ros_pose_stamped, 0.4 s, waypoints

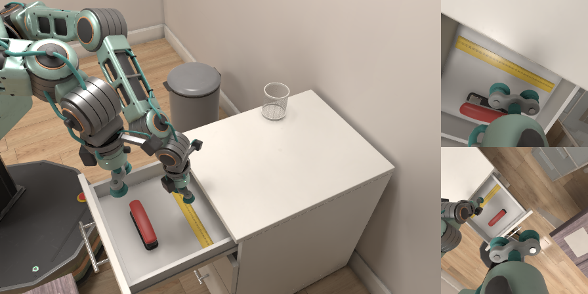R 602 -192 431, 5 10 -99, 29 -95 -8, 40. L 629 34 120, 8 8 -99, 84 -53 2, 40. Camera 903 -611 1027, -18 67 -72, 96 29 3
right_pose: {position: {x: 0.6021, y: -0.1917, z: 0.4310}, orientation: {x: -0.988, y: -0.144, z: -0.033, w: 0.044}}
right_gripper: {position: 0.0400}
left_pose: {position: {x: 0.6291, y: 0.0345, z: 0.1197}, orientation: {x: -0.874, y: -0.482, z: -0.054, w: 0.017}}
left_gripper: {position: 0.0400}

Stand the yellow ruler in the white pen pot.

right_pose: {position: {x: 0.6020, y: -0.1917, z: 0.4311}, orientation: {x: -0.988, y: -0.144, z: -0.033, w: 0.044}}
left_pose: {position: {x: 0.6469, y: 0.0349, z: 0.0448}, orientation: {x: -0.921, y: -0.383, z: -0.065, w: 0.023}}
